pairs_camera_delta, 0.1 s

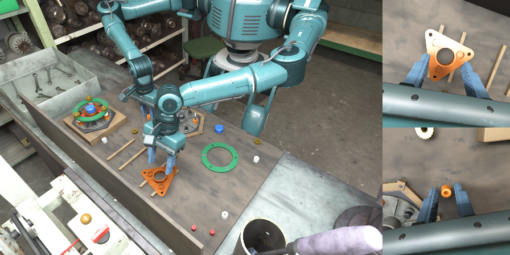R -161 -48 919, 0 70 72, -85 -38 37, 28. L -89 106 694, -17 84 51, -81 -42 40, 55. Base. Camera 650, 0 -70 -71

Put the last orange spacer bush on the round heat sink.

R: position x=+0 y=-1 z=-1 rotation rx=+0.0 ry=-0.4 rz=-0.4 grip=-28 | L: position x=+0 y=+0 z=+0 | base forward=+0 left=+0 turn_left=+0.0
